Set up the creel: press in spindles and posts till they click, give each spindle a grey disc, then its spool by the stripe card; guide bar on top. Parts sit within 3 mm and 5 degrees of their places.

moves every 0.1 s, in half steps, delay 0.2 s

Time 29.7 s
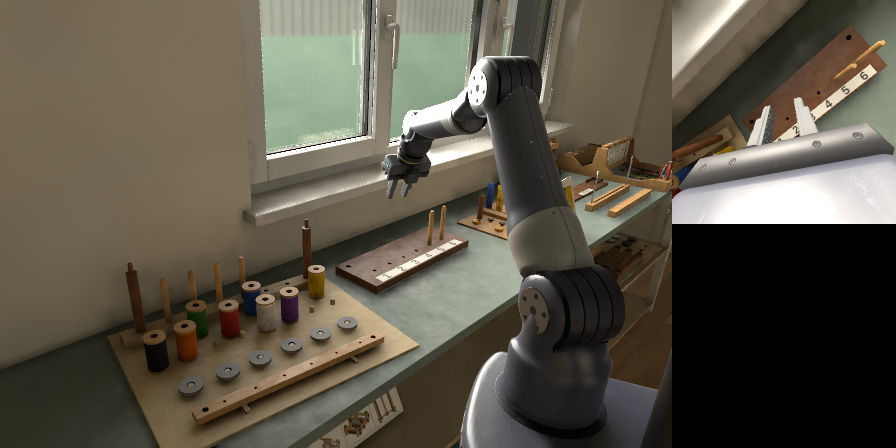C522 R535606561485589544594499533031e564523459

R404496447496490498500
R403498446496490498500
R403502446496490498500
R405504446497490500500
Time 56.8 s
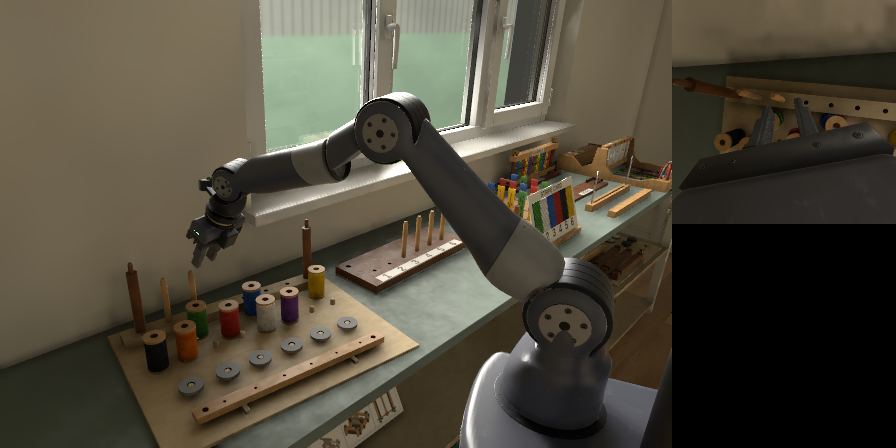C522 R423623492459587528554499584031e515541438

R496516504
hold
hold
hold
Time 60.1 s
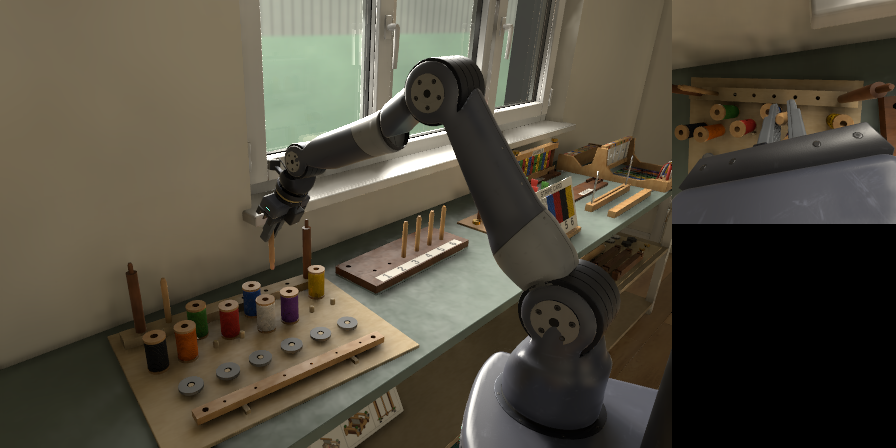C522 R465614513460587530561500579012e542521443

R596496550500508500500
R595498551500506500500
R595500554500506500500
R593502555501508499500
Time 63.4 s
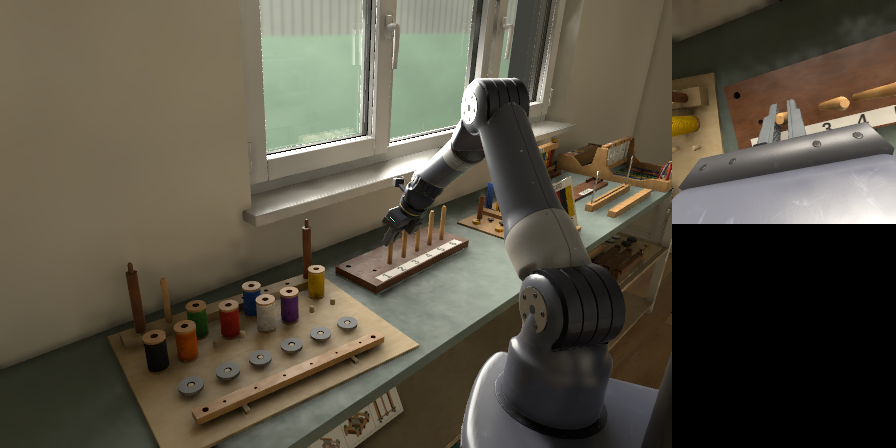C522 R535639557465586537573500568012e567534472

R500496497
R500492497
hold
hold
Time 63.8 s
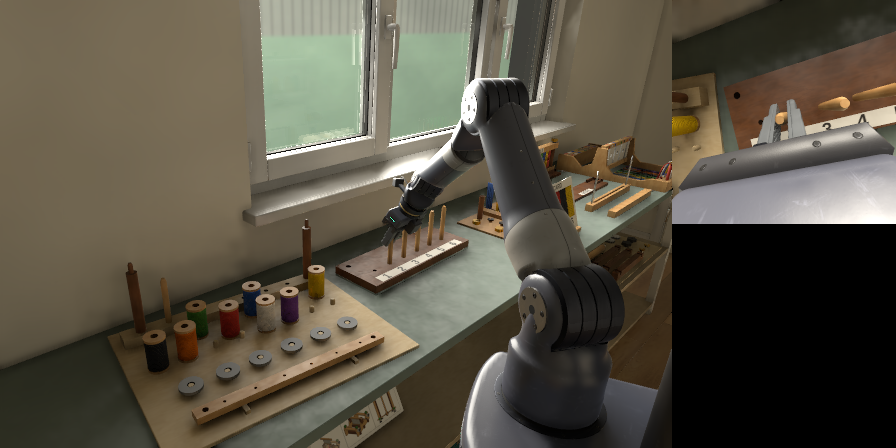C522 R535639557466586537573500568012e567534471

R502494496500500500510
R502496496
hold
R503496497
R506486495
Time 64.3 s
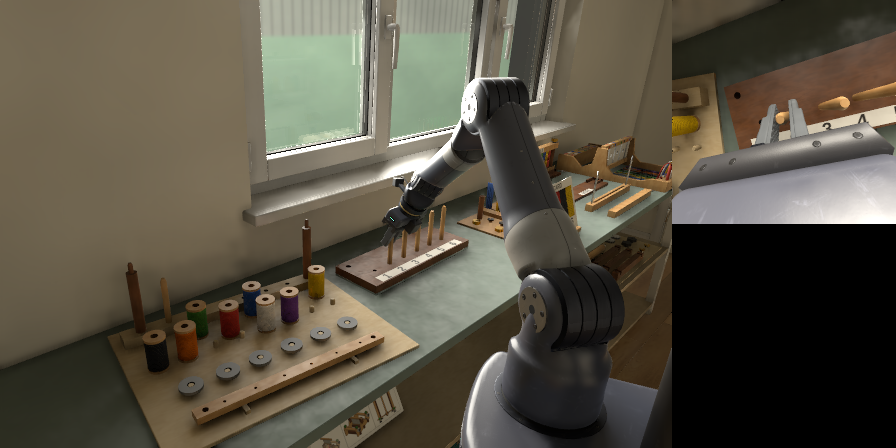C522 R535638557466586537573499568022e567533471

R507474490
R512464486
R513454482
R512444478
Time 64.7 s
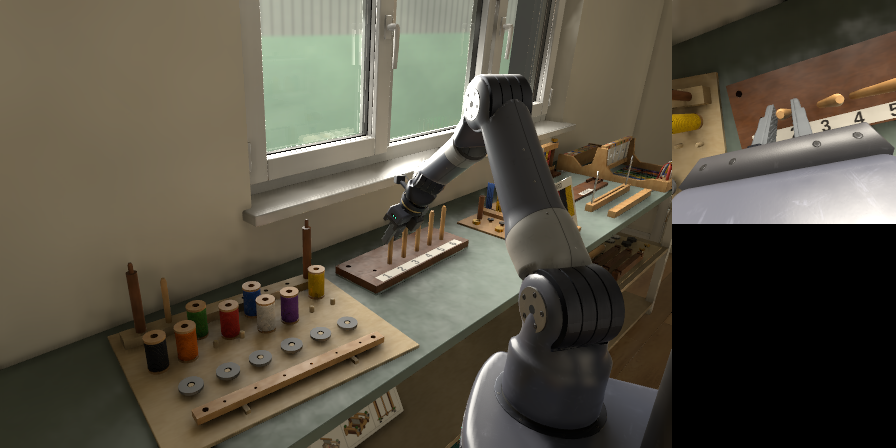C522 R536634556466586537573500569022e569530468

R505434470500498500500
R490428460501496501500
R469426450
R448434442501496501500
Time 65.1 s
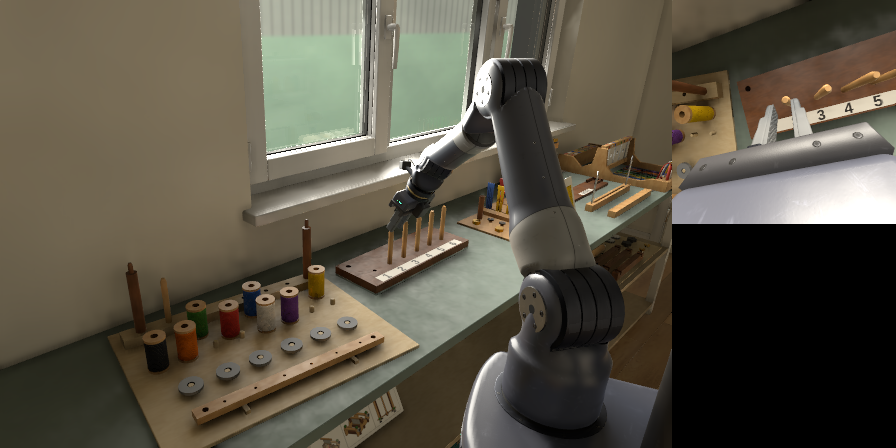C522 R538621550465586537572499569022e571521458

R435444440501496501500
R424456440501496501500
R418466439503494503509
R416476442503494503500
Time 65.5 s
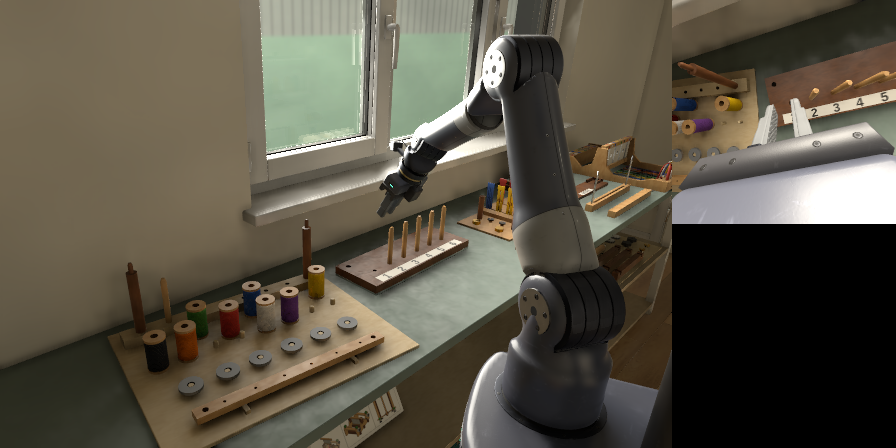C522 R525608538463585537571499571022e567513445

R414480444501494504500
R411486446501494504500
R408488446503494503500
R408494446503494503500
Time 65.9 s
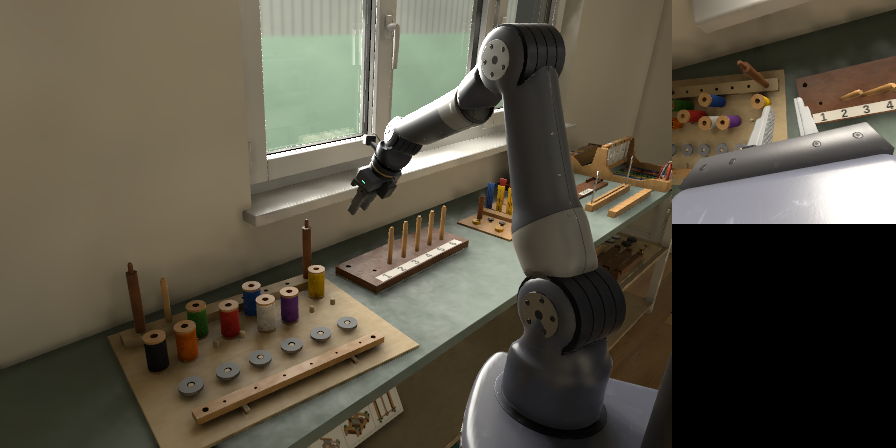C522 R507603526460584537568500574031e563511438

R408496446503494503500
R408500449501494504500
R405502449501494504500
R407506450501494504500
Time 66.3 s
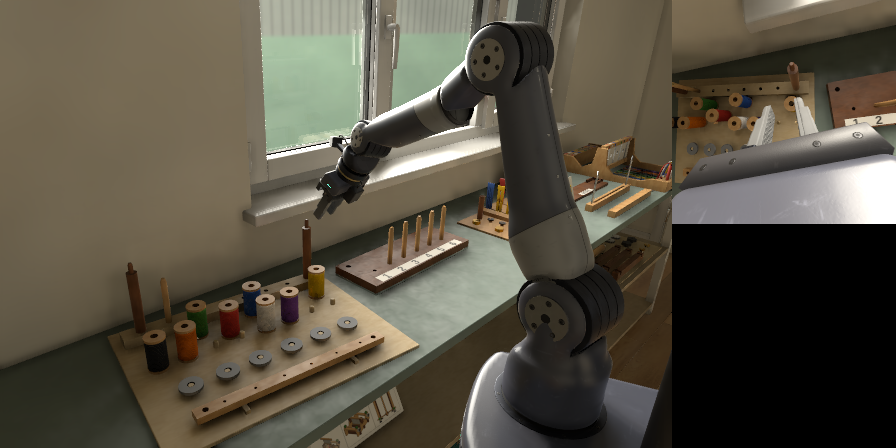C522 R486602514457582537564499576031e556511435

R408510449503494503500
R408512452503494503500
R408514455501494504500
R408516455501494504500
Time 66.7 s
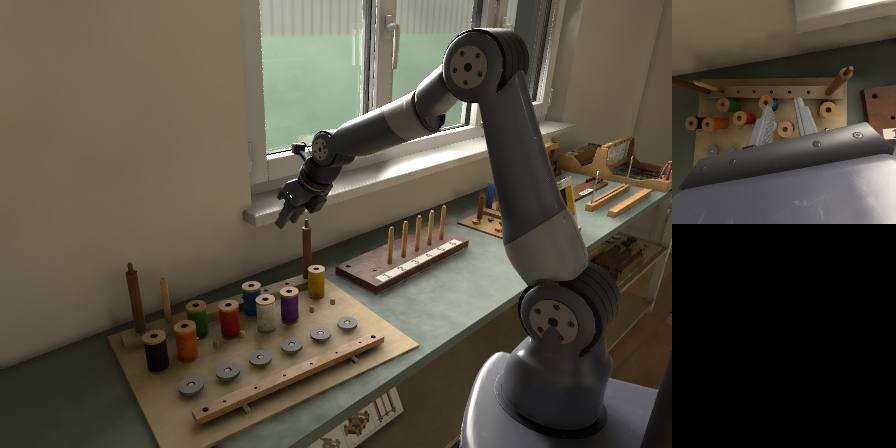C522 R465604503454581537561499579031e546515433

R407518453503494503500
R407522456504494504500
R408526457501494504500
R411530460501496504500
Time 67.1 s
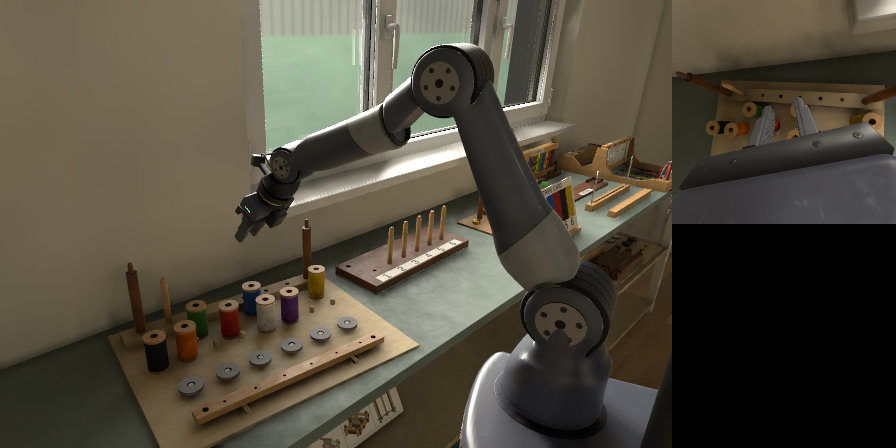C522 R444608493451579536558499582031e534521432

R409534462501496504500
R412540468501496504500
R415546473501496501500
R427550484501496501500
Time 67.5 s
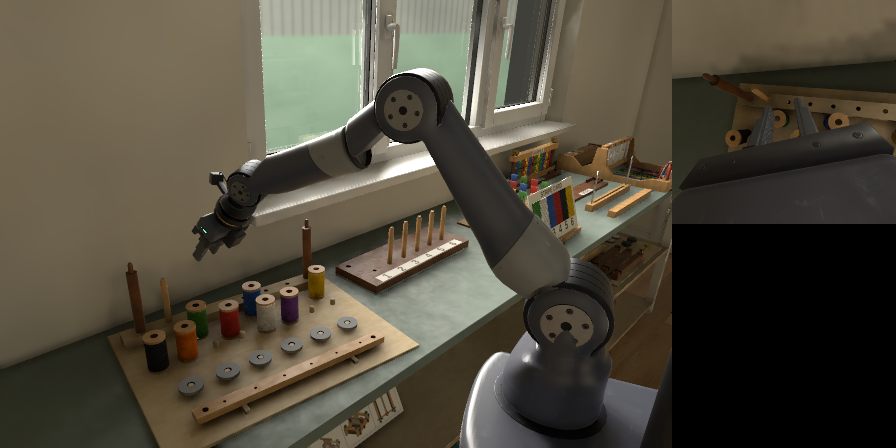C522 R424615485448578535555499583031e520532432

R442550494
R465542503
R483530508
R496514507
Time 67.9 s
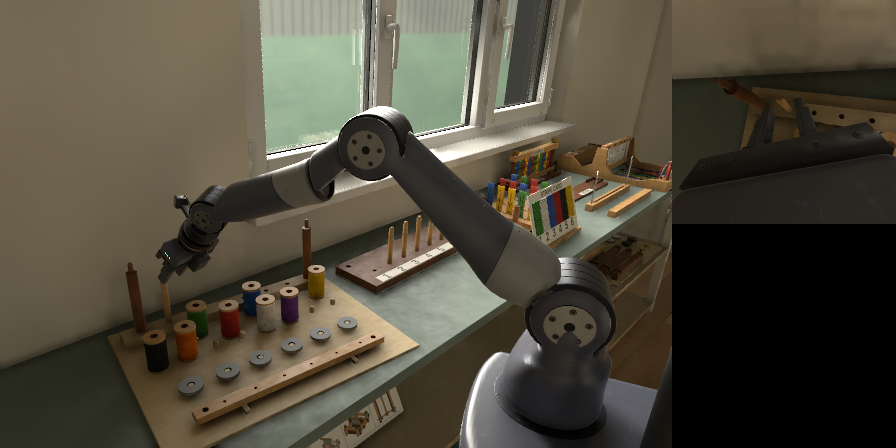C522 R409627482447577535554499584031e510545433

hold
R503498500
hold
hold
hold
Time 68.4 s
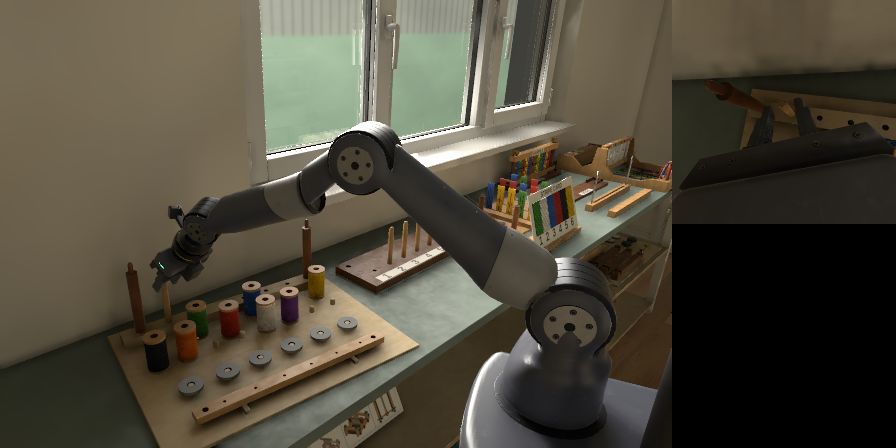C522 R407630483447577535554499584031e509547433

R504498502
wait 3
R494514505
R486530511
R484536512
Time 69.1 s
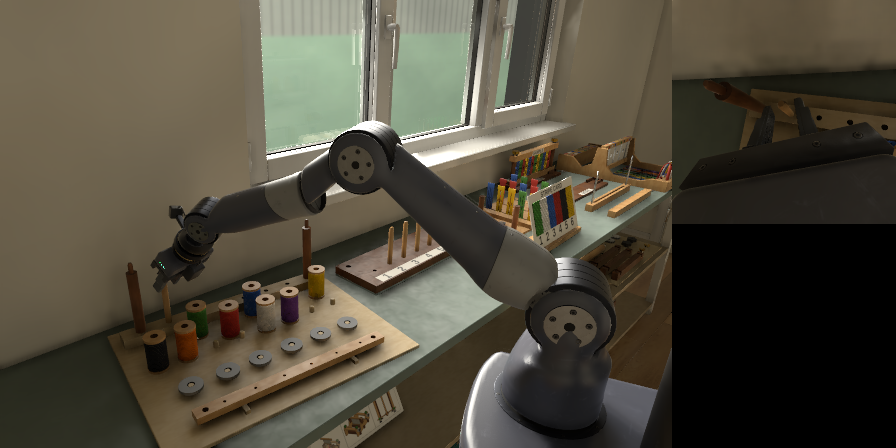C522 R408630484446577535554499584031e508548434

R487530509501500501469
R493518507
R497506503
hold
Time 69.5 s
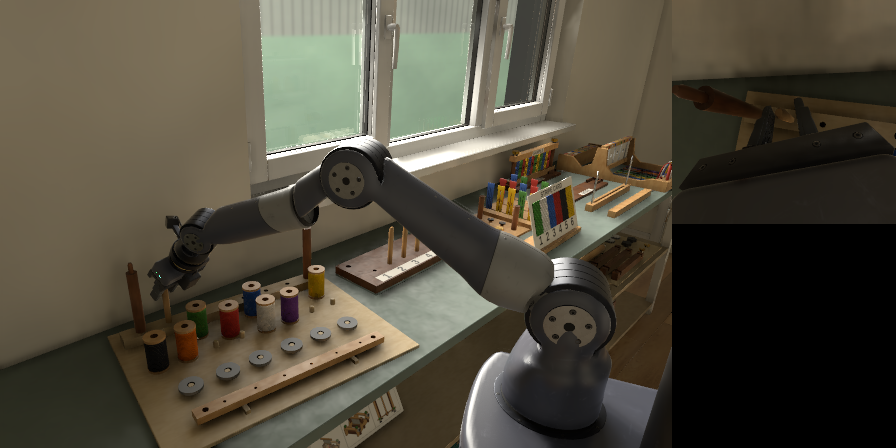C522 R404638486446577535554499584023e505555435

hold
hold
R503496500
R503486500
R503470500
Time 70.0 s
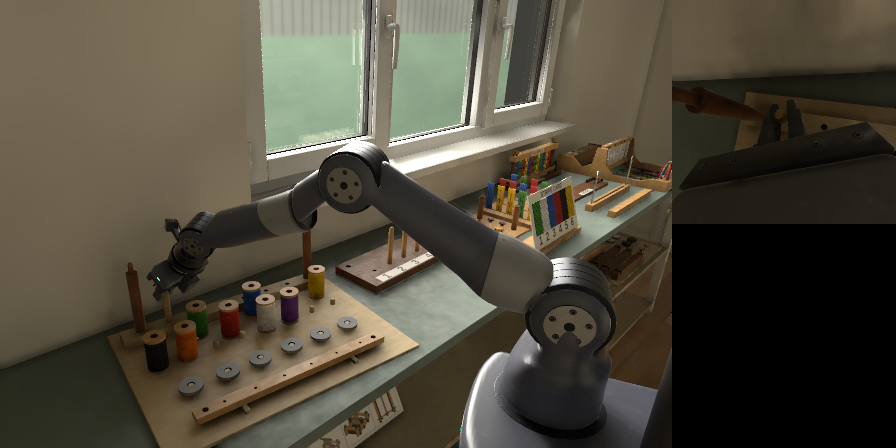C522 R404638486446577535554499584012e505555435

R504456502
R510446505
R528440515
R550442524
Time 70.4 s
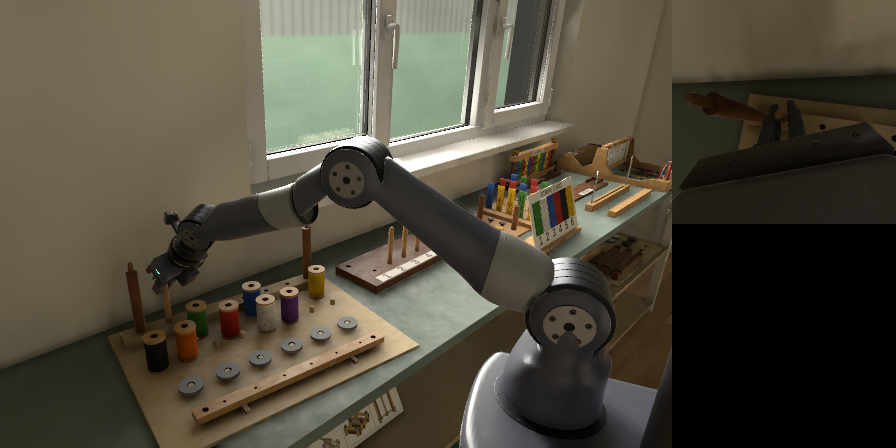C522 R404631487446577535554499584012e507550435

R571450535
R585458544
R592468548
R595474548
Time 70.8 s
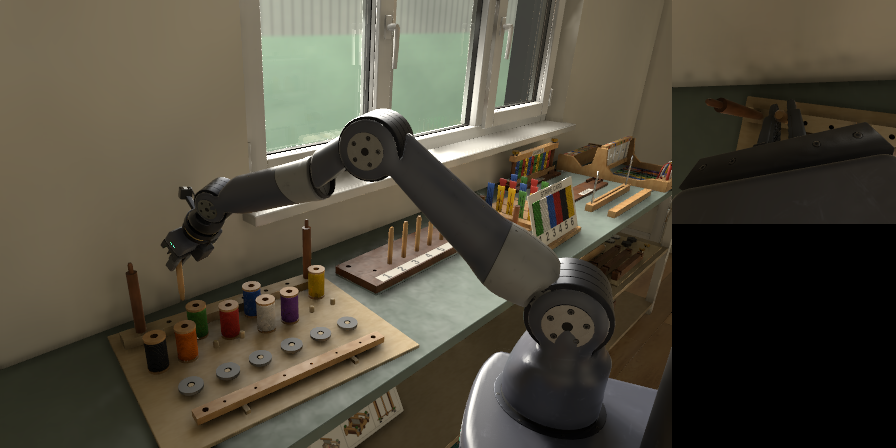C522 R416620492446576535554499584012e518537437

R596480547
R598484548
R596488550
R595490548
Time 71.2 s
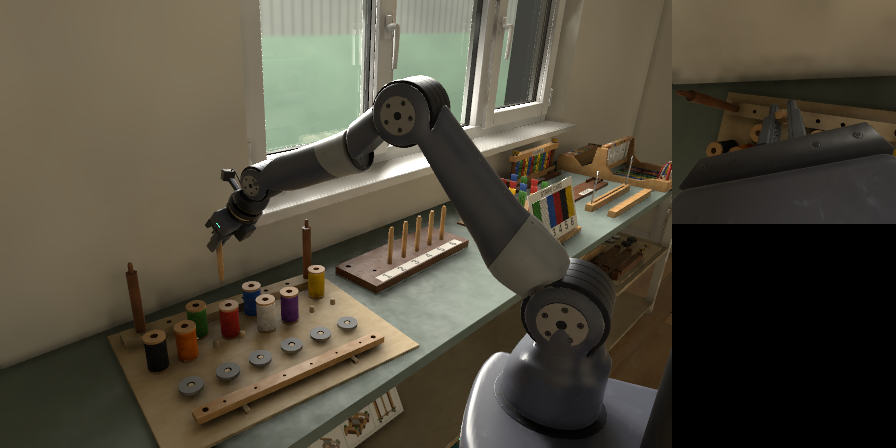C522 R437614503446576535553499585012e531527440

R595492548
R598494548
R596494547500498500500
R595496548
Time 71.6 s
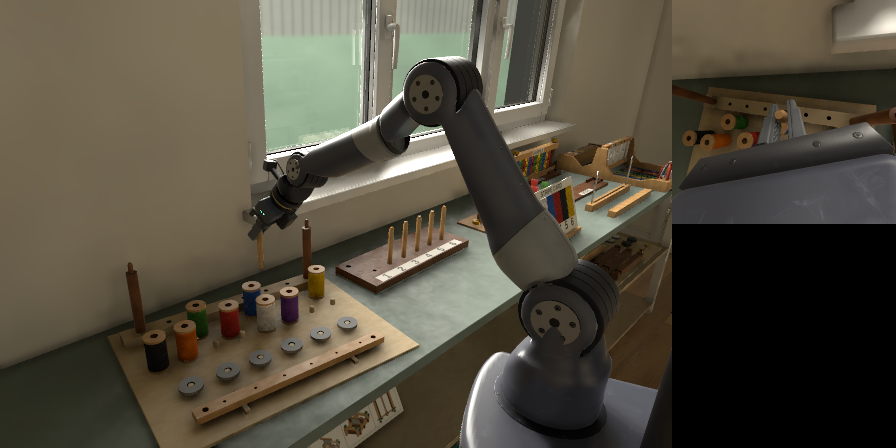C522 R458613514446576535553499585012e542522444

R596500550
R595502548
R596504547
R596508547
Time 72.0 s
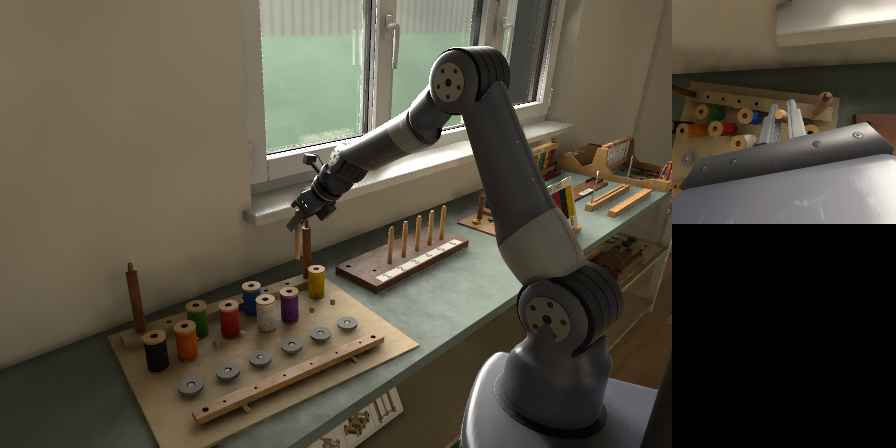C522 R478612524445576534553500585012e552519448

R596510550
R595514548
R593520547
R591526547
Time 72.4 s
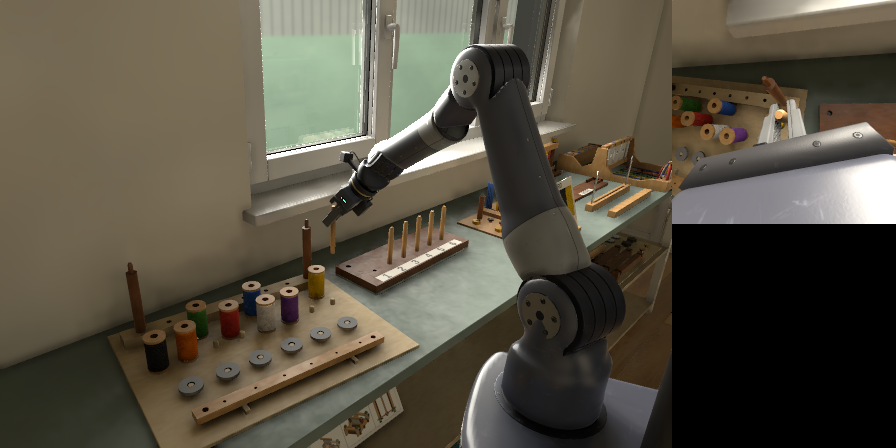C522 R499614535445576534552500585012e560520453

R582536541
R570544533
R546546523
R521544511
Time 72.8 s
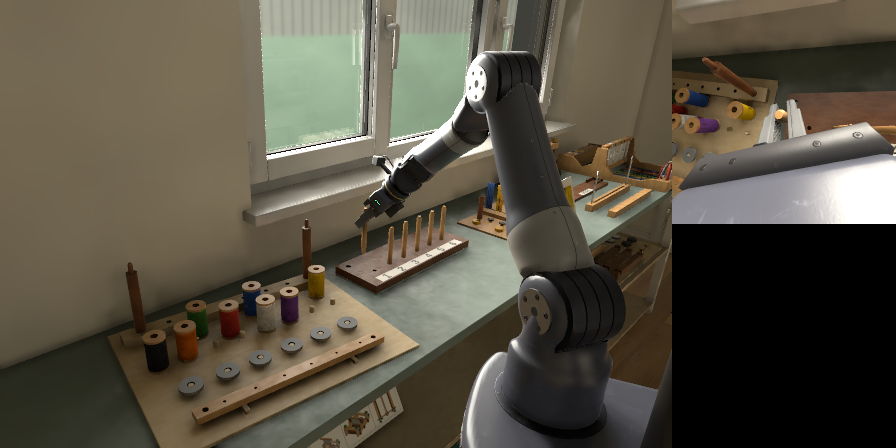C522 R518621544445576534552500585012e567524461

R507538502
R503528500
R501514499
hold
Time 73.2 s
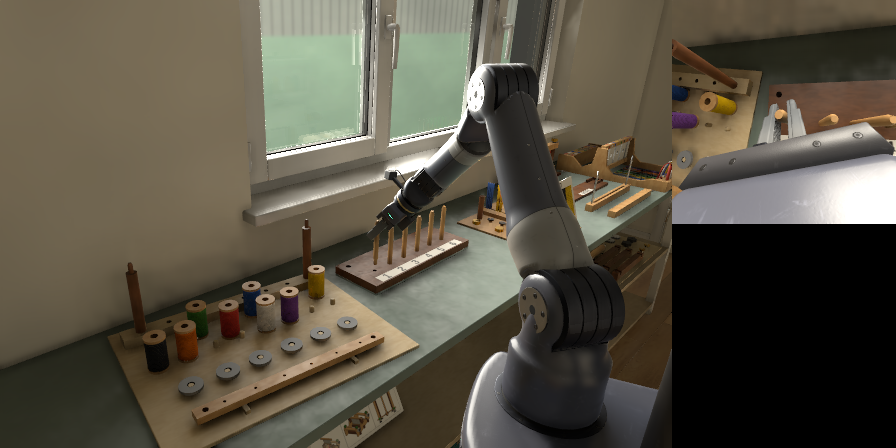C522 R523630547445576534553499585012e568528466

hold
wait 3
R497498497
hold
R499500499
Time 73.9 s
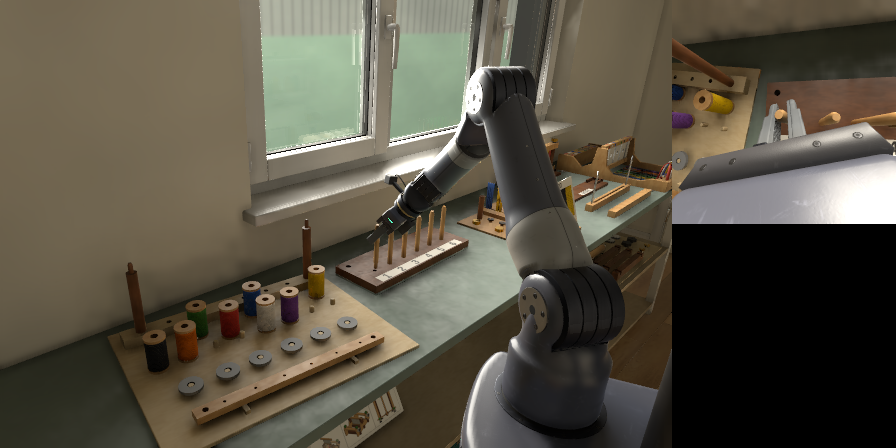C522 R523632547445576535553499585012e568528466

hold
hold
R501500499499500499500
R501502499
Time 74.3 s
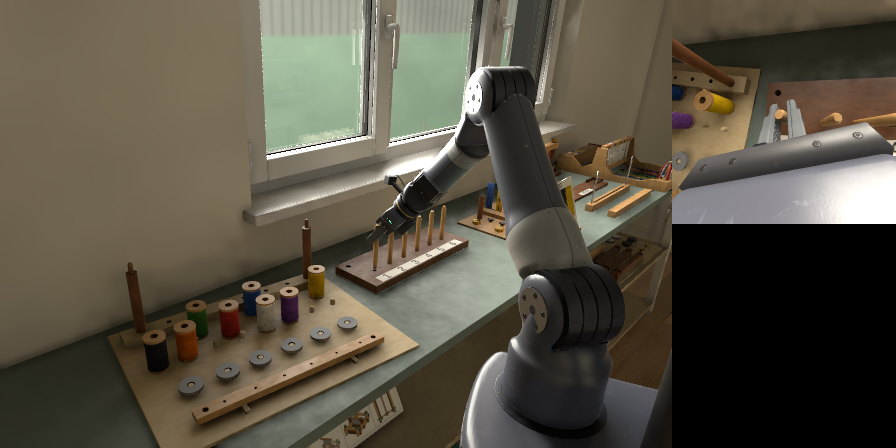C522 R522632547445576535553499585012e567529466

R500504497
R499504499
R500506500
R501510499
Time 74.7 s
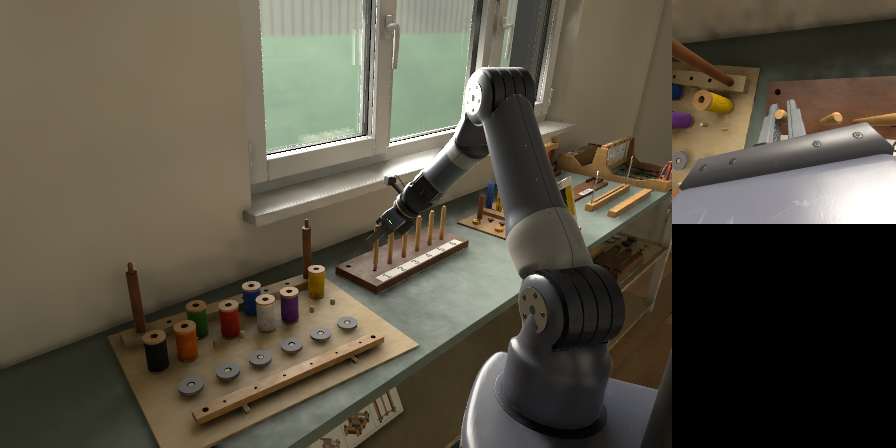C522 R522633547446577534553500585012e567529467

R501518499
R501524499
R500526500
R501524499
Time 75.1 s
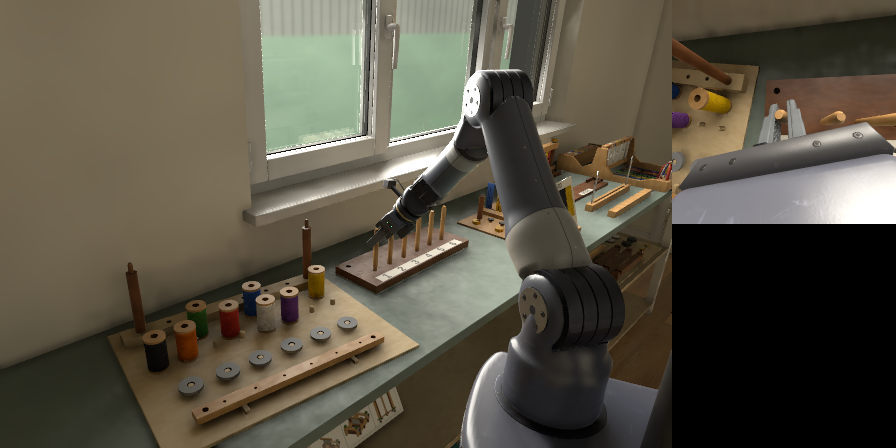C522 R522636547446577534553500585012e567531469

R501520499
R501518499
R501506499
R500496497
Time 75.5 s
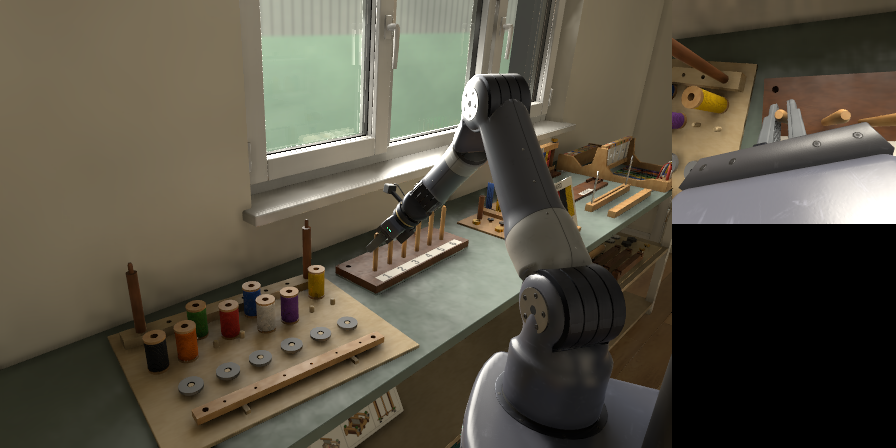C522 R522638547445576535553499585013e567532470

R500492497
R501492499
hold
hold
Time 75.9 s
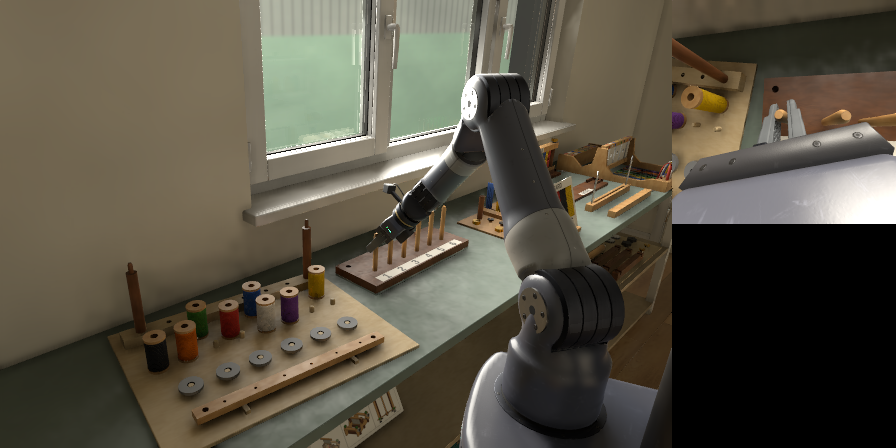C522 R522638547445577534553500585012e567532469

R501494499500500500510
R501496499
hold
R504498496
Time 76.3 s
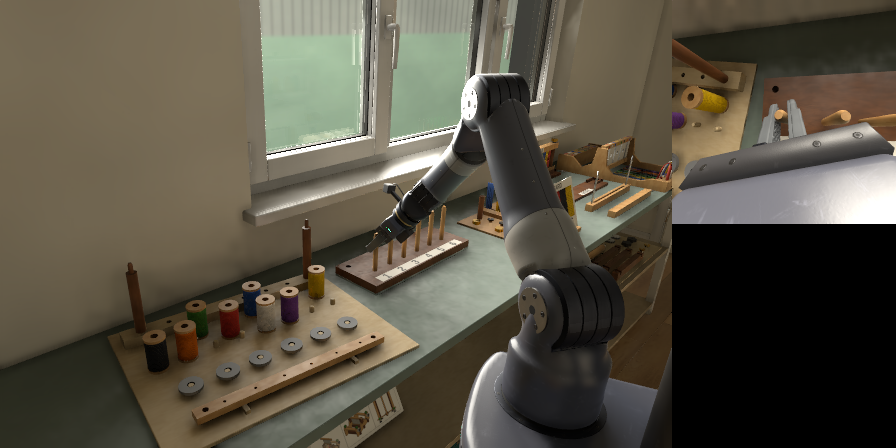C522 R522637547445576534553500585022e567531469

R507488493
R513476491
R520464486
R522456485
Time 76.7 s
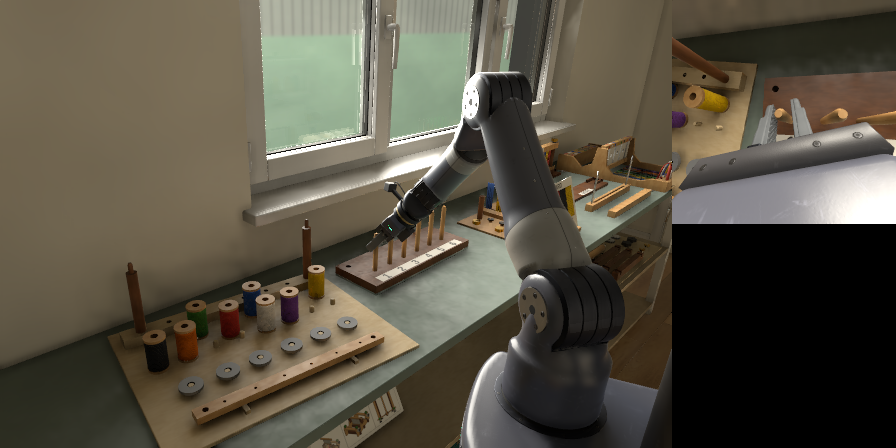C522 R523635546445577534552500585022e568529467

R512450481499502499500
R495446477499506496518
R467444473496508493500
R441450473493510490500
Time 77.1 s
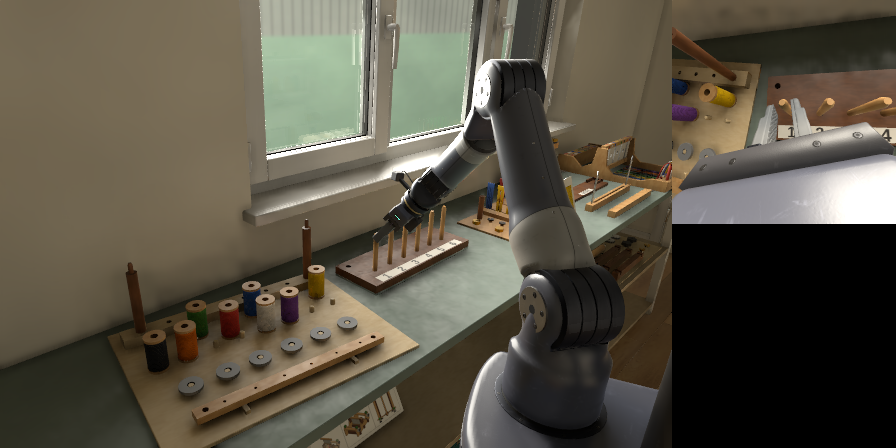C522 R527625543447577534554500584022e570522459

R423456476492514488500
R417464479490516490500
R410472480490516490500
R407482480489516488500
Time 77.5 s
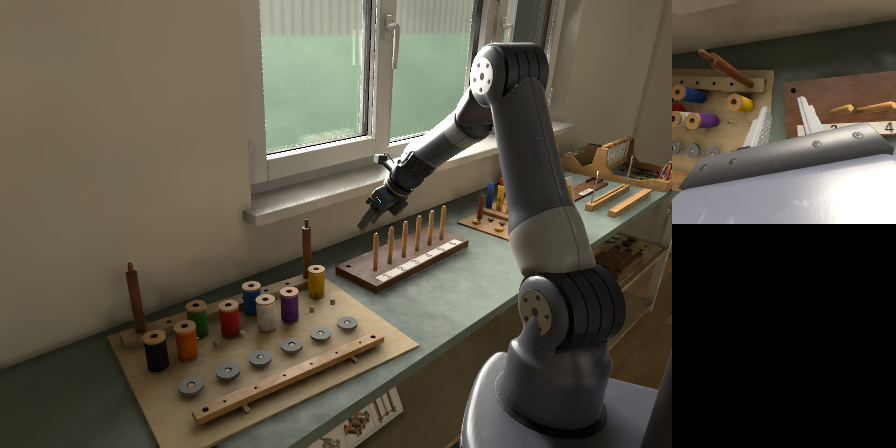C522 R513615537456583535561499579040e562518451

R403492484490516490500
R404504489492514491500
R424522495493512493500
R449536501494508497500
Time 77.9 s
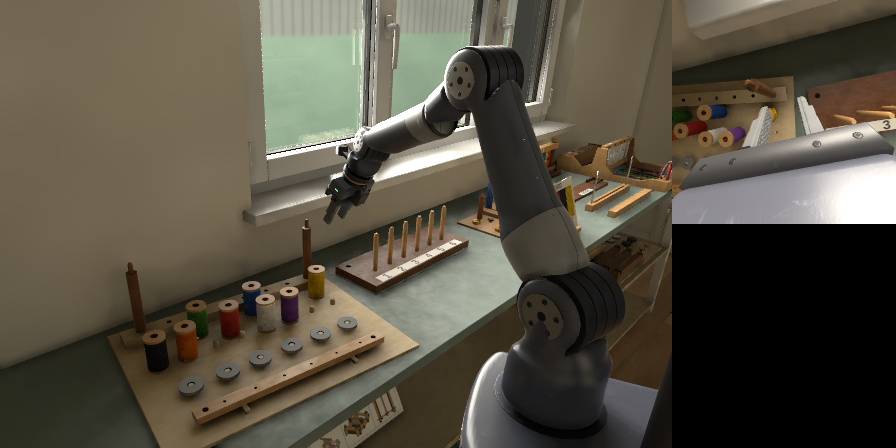C522 R492612534467589533570499572040e550522451

R472536505497504500500
R487532507
R496518504500500500500
hold
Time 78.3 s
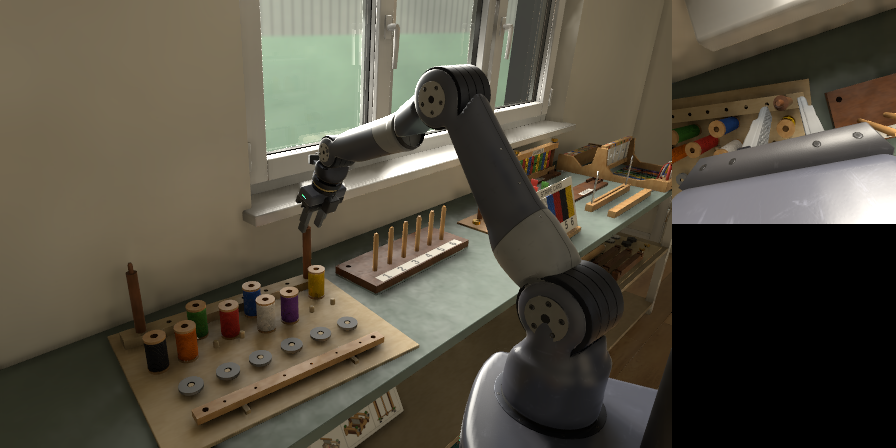C522 R482620534471591531573500568040e543529455

hold
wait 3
R504498499
hold
hold
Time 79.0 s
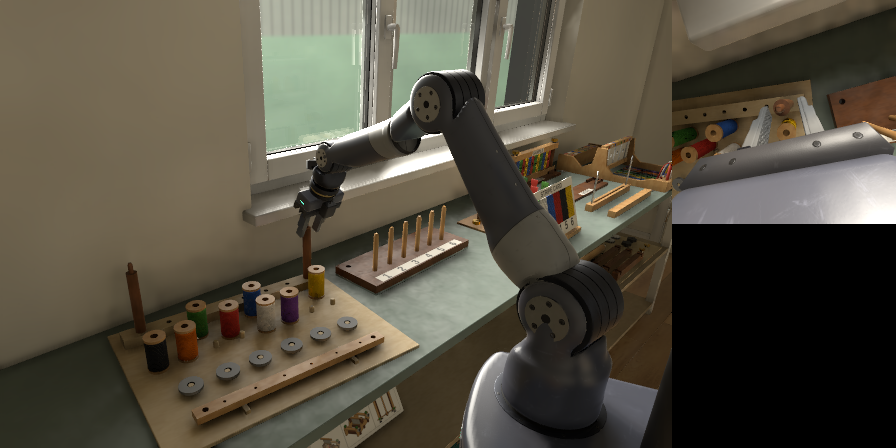C522 R482621535471591531573500568040e543529456

hold
R496516504
R491534508
R490542510
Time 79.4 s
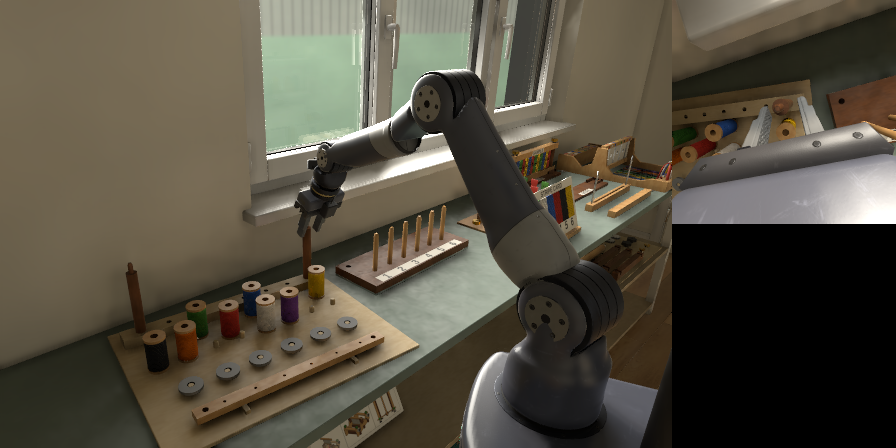C522 R482623535471591531573500568040e542530456

R493536507500500500460
R497522503
R499506501
hold
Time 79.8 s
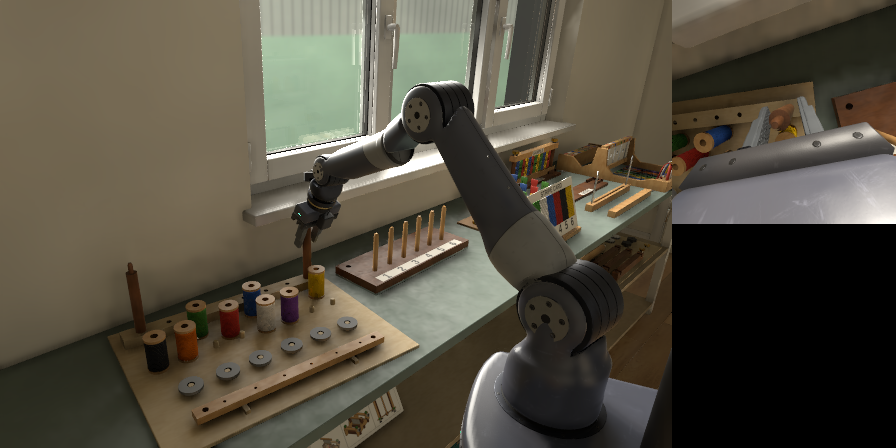C522 R480630537472591531573500568031e540535460

hold
hold
R501496499
R501486499
R503470500
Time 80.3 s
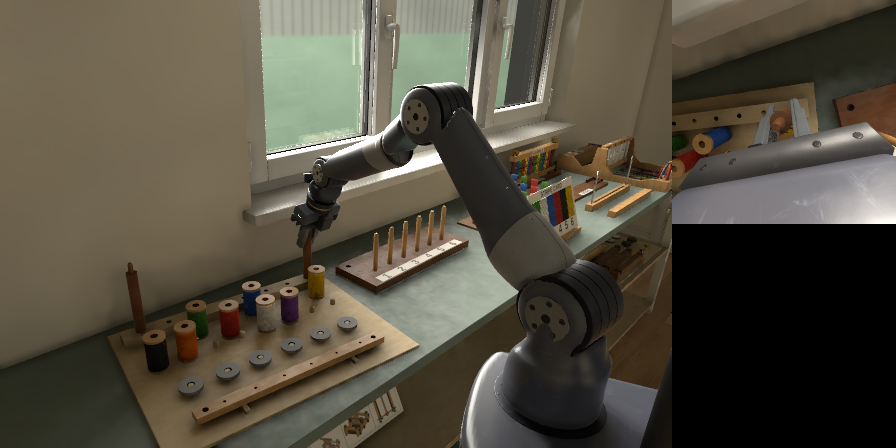C522 R479630537471591531573500568021e540535460

R506456500500502500500
R511448503500504500500
R531450515500508500500
R553456530500512500500
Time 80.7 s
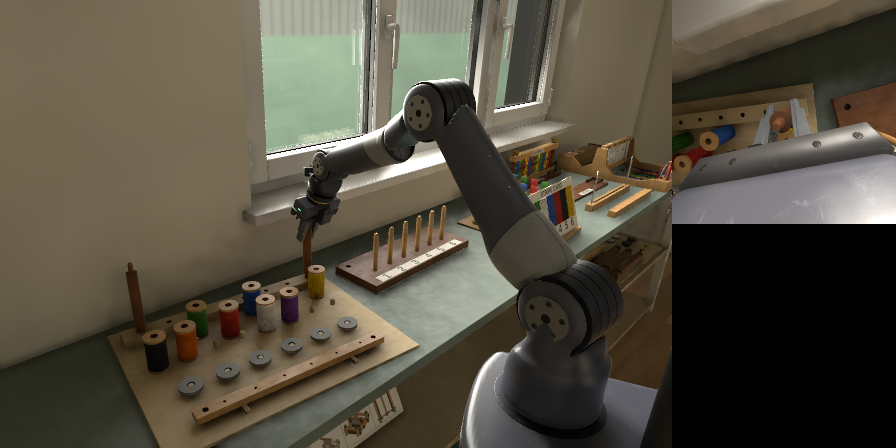C522 R480624537472591531574500567021e542531457

R576468543500520500500
R590480550500524500500
R589498548501522499500
R574514541501518499500
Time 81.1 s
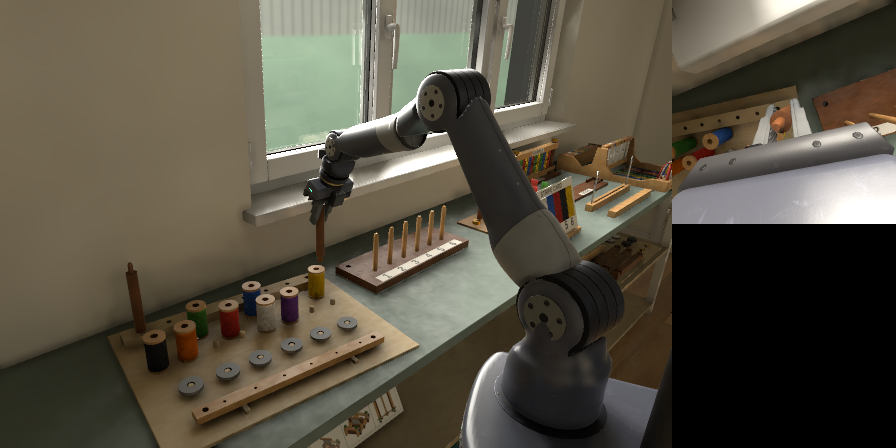C522 R493616545475591534581500558021e549528459

R550528527500512500500
R528534515500508500500
R511532503
R504526499
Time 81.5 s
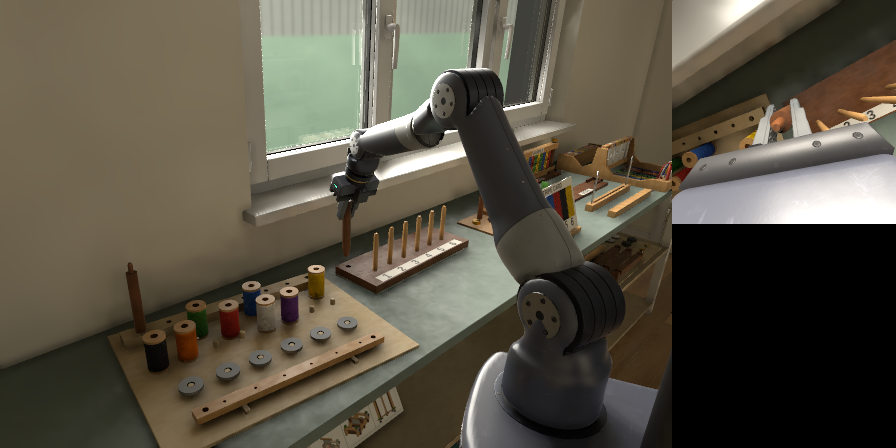C522 R507620552480591537588500548021e552530463

R501514499
hold
hold
hold
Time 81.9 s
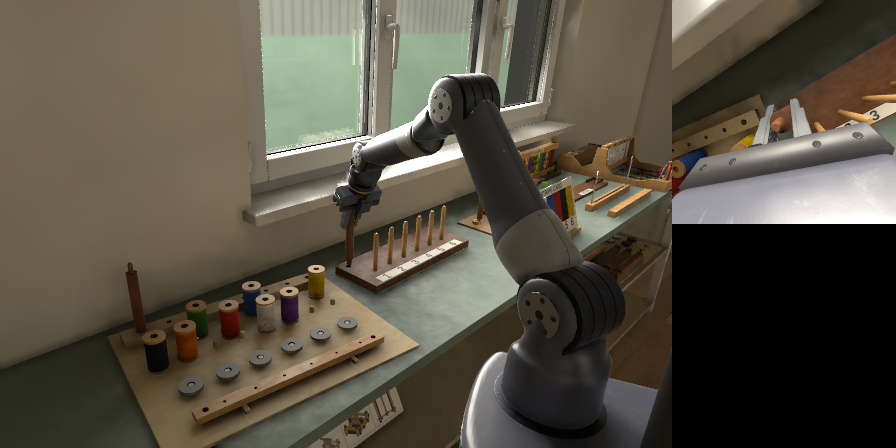C522 R507625553480591537588500547021e552531464

R500500500
R500502500
R499504499
R500506497
R501508499
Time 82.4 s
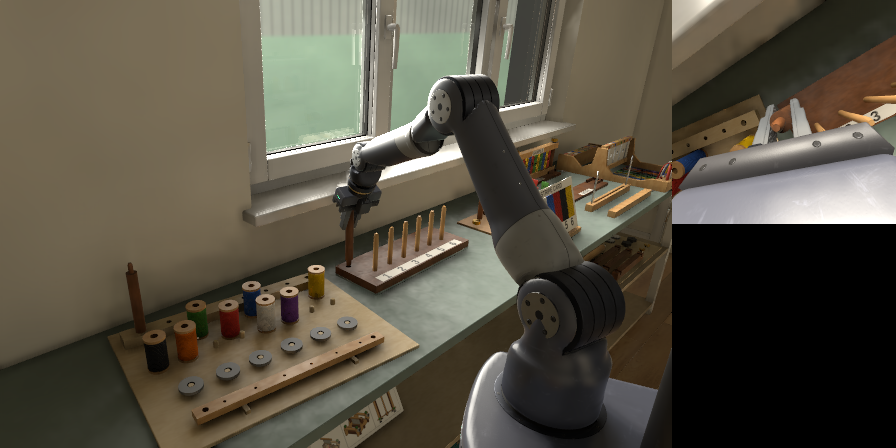C522 R507625553480591537588500547021e551532464

R501508499
R501516499
R501526499
R501528499
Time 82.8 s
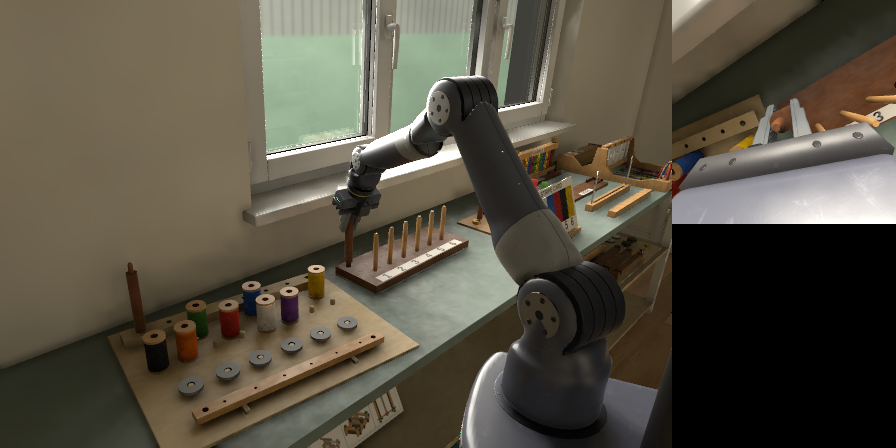C522 R507628553480591537588500547021e551533465

R501524499
R501520499
hold
R501508499
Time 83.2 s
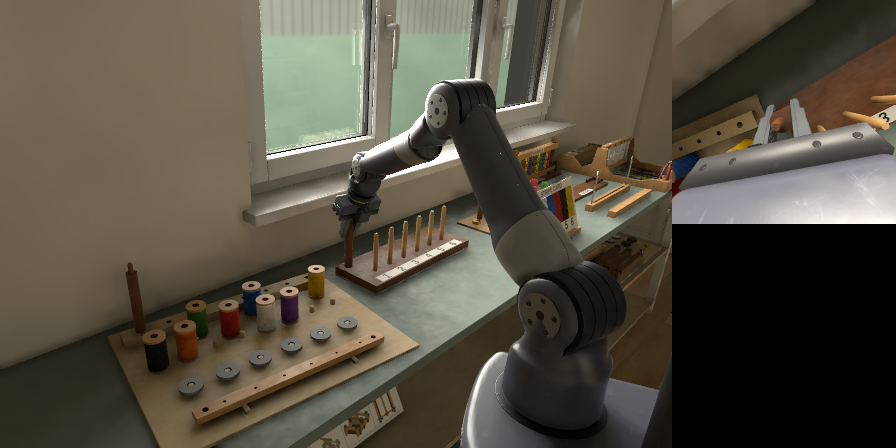C522 R507630553480590538588500547021e550534466

R501496499
R501494499
hold
hold
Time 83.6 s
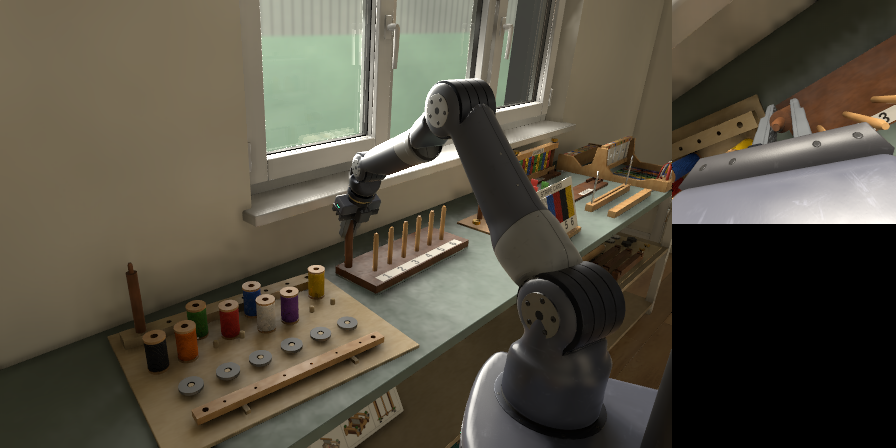C522 R507630553480590538588500547021e551534465

R503496500499500499510
hold
hold
R502496496
R503486492
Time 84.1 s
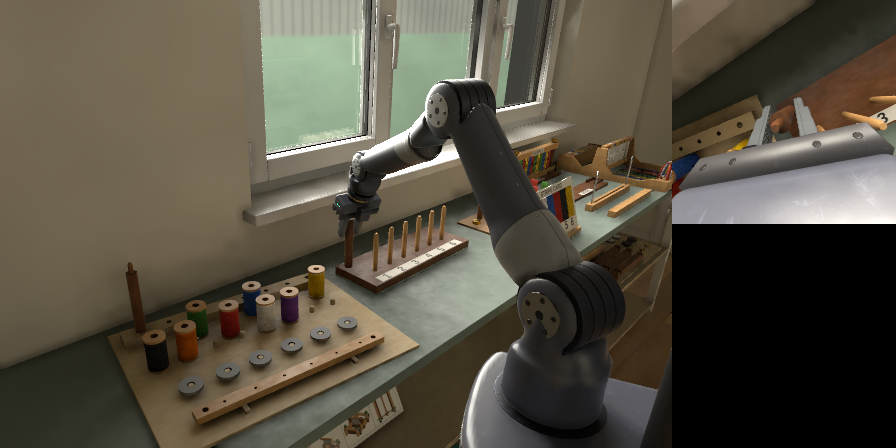C522 R507630553480591538588499547031e551534465

R506472489
R509460486
R509450483
R511438476501498501500
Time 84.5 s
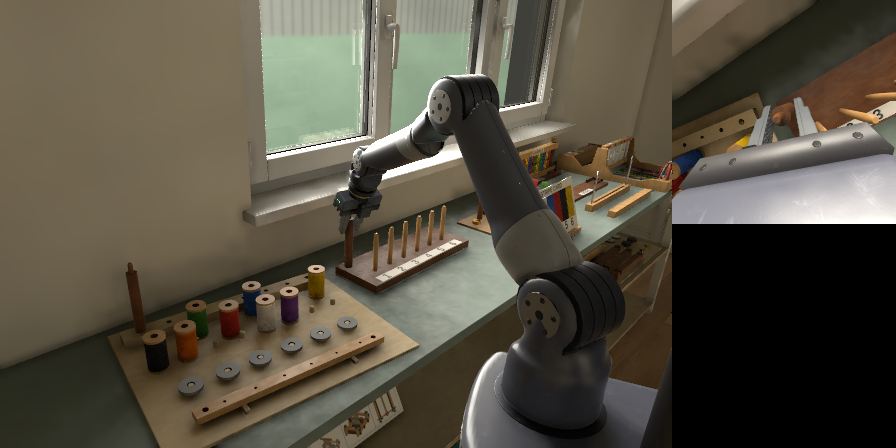C522 R508625551480591537588499547031e552530463

R512426466501496501500
R513416452501494501500
R508412438501492501500
R501418425503490503500
